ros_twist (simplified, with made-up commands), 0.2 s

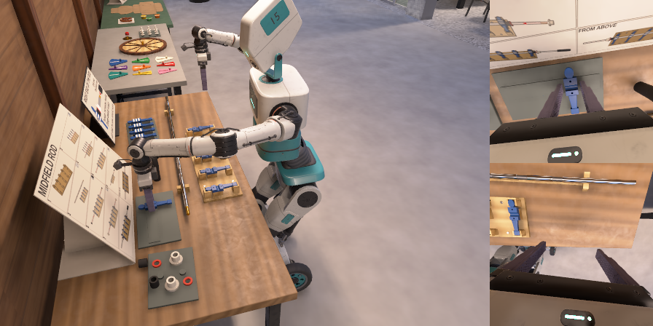R 340 -411 187, 0 0 -100, 0 -100 0, 128. L 599 328 28, 0 0 -100, 12 -99 0, 44. Base. Camera 382 1447 994, -11 -80 -59, -99 15 -2

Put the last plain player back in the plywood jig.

right_twist: {linear: {x: 0.000, y: 0.000, z: 0.000}, angular: {x: 0.00, y: 0.00, z: 0.00}}
right_gripper: {position: 0.128}
left_twist: {linear: {x: 0.001, y: 0.000, z: -0.012}, angular: {x: 0.00, y: 0.00, z: 0.00}}
left_gripper: {position: 0.044}
cmd_vel: {linear: {x: 0.000, y: 0.000}, angular: {z: 0.00}}
